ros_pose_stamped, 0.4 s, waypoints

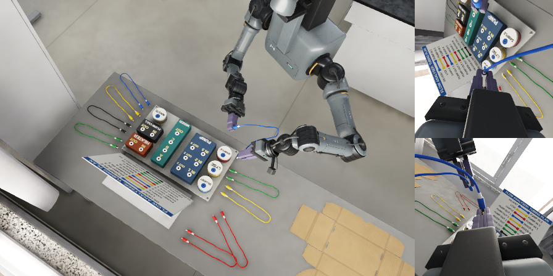R 529 181 982, 70 71 0, 53 -52 67, 4. L 570 316 997, 54 -46 -71, -53 47 -71, 11. Base. Camera 1021 625 2249, -27 -33 -91, -83 56 4
right_pose: {position: {x: 0.5295, y: 0.1810, z: 0.9818}, orientation: {x: -0.511, y: -0.488, z: -0.708, w: 0.023}}
right_gripper: {position: 0.0040}
left_pose: {position: {x: 0.5704, y: 0.3164, z: 0.9971}, orientation: {x: -0.381, y: 0.842, z: -0.345, w: 0.164}}
left_gripper: {position: 0.0111}
base: {forward: 0.0000, left: 0.0000, turn_left: 0.000}

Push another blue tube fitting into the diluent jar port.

right_pose: {position: {x: 0.5569, y: 0.1502, z: 0.9618}, orientation: {x: -0.584, y: -0.394, z: -0.694, w: 0.147}}
right_gripper: {position: 0.0004}
left_pose: {position: {x: 0.6369, y: 0.3074, z: 0.9971}, orientation: {x: -0.627, y: 0.697, z: -0.345, w: 0.041}}
left_gripper: {position: 0.0002}
base: {forward: -0.0001, left: -0.0002, turn_left: 0.000}
